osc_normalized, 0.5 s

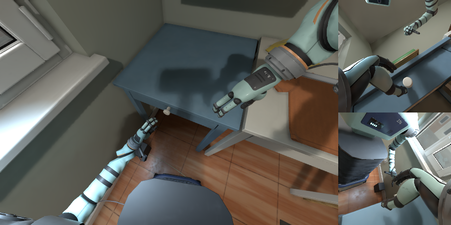R 424 -117 882, 0 0 -100, -42 91 0, 57, tips 13 5 104, 18 74 105, 3 74 105. L 438 129 664, 77 -62 -15, -12 9 -99, 52, tips 13 -7 104, 18 -72 105, 4 -72 105. Base. Head 9 41. Camera 259 12 1150, 45 11 -89, 14 -99 -6

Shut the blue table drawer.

[-0.001, 0.002, 0.001, 0.000, 0.000, 0.000, -0.40, 0.000, 0.000, 0.000, 0.000, 0.000, 0.000, 0.000, 0.000, 0.000, -0.189, 0.160, 0.019, 0.028, 0.035, -0.008, -0.30, 0.000, 0.000, 0.000, 0.000, 0.000, 0.000, 0.000, 0.000, 0.000, 0.000, 0.000, 0.000, 0.000, 0.000]
